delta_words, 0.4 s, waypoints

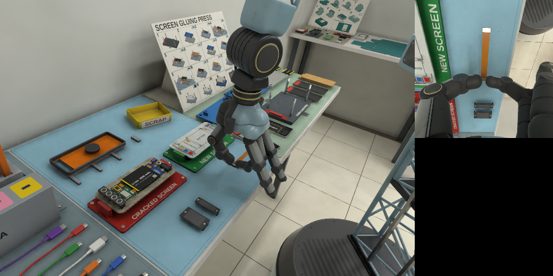R 109 435 537, 2 100 -2, 82 -2 -57, 6, tips 0 -16 158, 30 111 168, 0 13 160, -30 111 168. Camera 1285, 5 56 83, 100 -10 0

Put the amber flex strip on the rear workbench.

R right 12 down 38 away 4 tipaway 0 close 6t500503498i500504497m500496498r500504497
